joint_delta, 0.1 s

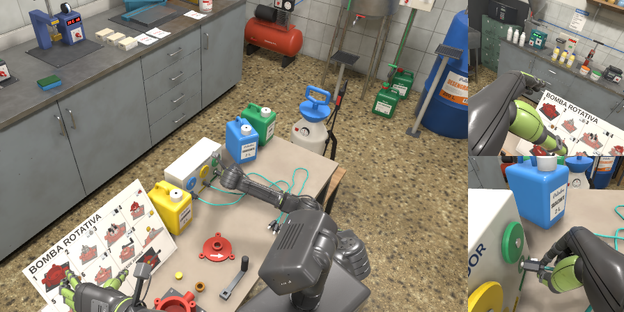R joints 57 29 -50 77 8 -88 124, 679 -305 55, 61 8 -79, 12 -99 -1, 0, tips 13 35 123, 16 55 125, 7 44 71, -9 40 63, -21 39 56. L joints 30 86 37 144 75 -101 117, 334 339 406, 79 -33 -52, -48 -86 -18, 96, tips 15 12 123, 21 -106 124, 4 -106 125, -13 -107 122, -28 -104 102. Torso joints 352. Base. Camera -193 431 1180, 55 -50 -66, -64 -77 4

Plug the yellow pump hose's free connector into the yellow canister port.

R516473496459492515497501t504513497i503485495m500500498r500500498l500500498 L498499498499497501499500 B500500499
